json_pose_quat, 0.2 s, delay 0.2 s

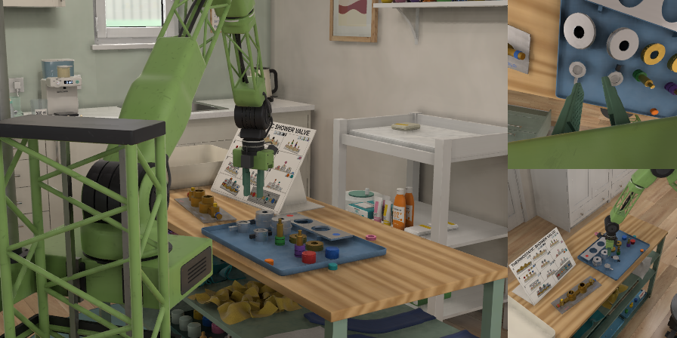R 802 5 115, 1 0 -100, -18 -98 -1, 32. Base. Camera -1179 -705 628, 92 33 -20, 34 -94 0
{"arm": {"position": [0.802, 0.005, 0.115], "rotation": [0.002, -0.996, 0.090, -0.005], "gripper": 0.032}, "base": [0.000, 0.000, 0.000]}

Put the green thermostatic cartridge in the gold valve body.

{"arm": {"position": [0.739, -0.081, 0.118], "rotation": [0.000, -0.990, 0.141, 0.000]}}
